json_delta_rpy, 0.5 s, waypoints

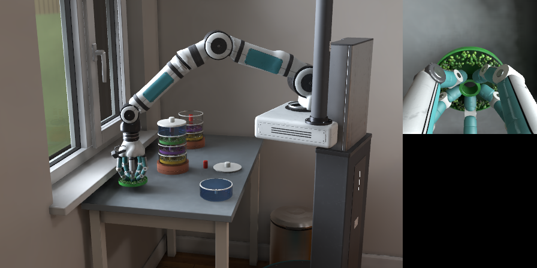R 592 384 49, 0 0 -100, 61 -79 0, 24, tips 0 -20 145, 19 -6 145, 12 16 145, -11 16 145, -19 -6 145. Base. Camera -601 1783 713, 51 -82 -26, -85 -53 -1

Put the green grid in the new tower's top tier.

{"arm": {"position": {"x": 65.0, "y": -75.6, "z": 73.9}, "rotation": {"roll": -0.1, "pitch": 0.1, "yaw": -0.1}, "grip": 0.05, "thumb": {"thumb_x": 0.0, "thumb_y": 15.9, "thumb_z": -8.9}, "index": {"index_x": -22.0, "index_y": 8.1, "index_z": -14.0}, "middle": {"middle_x": -14.6, "middle_y": -19.3, "middle_z": -14.5}, "ring": {"ring_x": 12.9, "ring_y": -20.0, "ring_z": -14.9}, "little": {"little_x": 22.4, "little_y": 5.9, "little_z": -13.9}}}
